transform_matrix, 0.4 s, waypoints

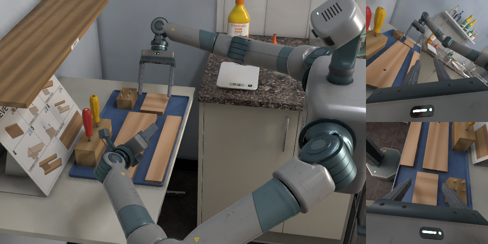R 685 -450 64, -3 60 -80, 100 4 0, 104. L 592 -26 184, -13 -97 -20, -70 -5 71, 45. Base. Camera 201 1258 1136, 17 -81 -56, -98 -21 0
right matrix: -0.029 0.999 -0.028 0.685 0.795 0.040 0.605 -0.450 0.605 -0.005 -0.796 0.064; gripper: 0.104
left matrix: 0.698 -0.704 -0.132 0.592 -0.232 -0.047 -0.972 -0.026 0.678 0.709 -0.196 0.184; gripper: 0.045
base: 0.000 0.000 0.000

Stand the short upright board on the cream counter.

right matrix: -0.029 0.999 -0.029 0.685 0.795 0.041 0.605 -0.450 0.606 -0.005 -0.796 0.064
left matrix: 0.687 -0.671 -0.278 0.650 -0.395 -0.024 -0.918 -0.122 0.610 0.741 -0.281 0.170
